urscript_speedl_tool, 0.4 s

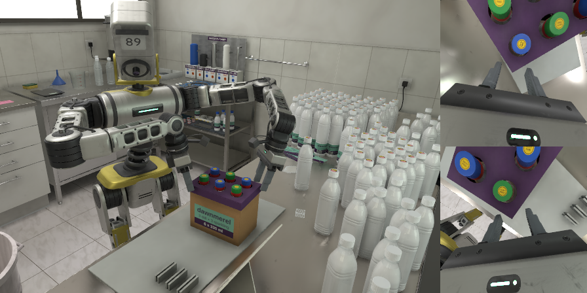R -85 510 922, 24 97 6, 24 0 -97, 50. L 147 509 935, -26 96 -6, -24 0 97, 50. Base. Camera 687, 1 38 92, 100 -3 0

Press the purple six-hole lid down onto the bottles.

speedl(in_tool([0.071, -0.003, -0.020, 0.00, 0.00, 0.00]), a=5) # right
rq_move(139) # right
speedl(in_tool([0.068, -0.001, -0.018, 0.00, 0.00, 0.00]), a=5) # left
rq_move(138) # left
set_base([0.000, 0.000, 0.000])
